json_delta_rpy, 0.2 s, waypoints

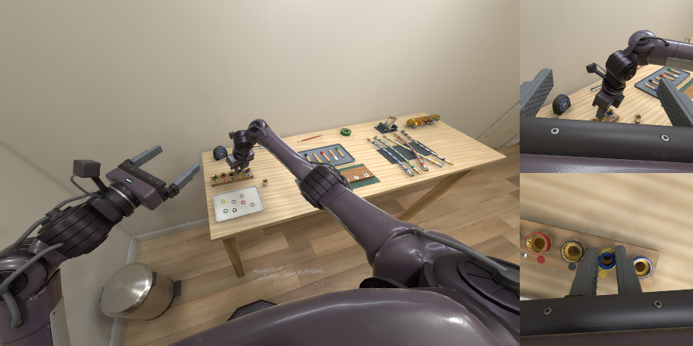R 697 -88 54, 30 9 -95, 31 -95 0, 17. L 485 87 349, 73 -68 -7, -69 -72 -8, 110. Camera 132 -22 638, 65 -19 -74, -28 -96 0

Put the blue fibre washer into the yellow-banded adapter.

{"right": {"position": {"x": -0.4, "y": 0.7, "z": -2.0}, "rotation": {"roll": -0.1, "pitch": 0.0, "yaw": 0.0}, "grip": 0.29}, "left": {"position": {"x": 0.3, "y": 0.2, "z": -0.3}}}
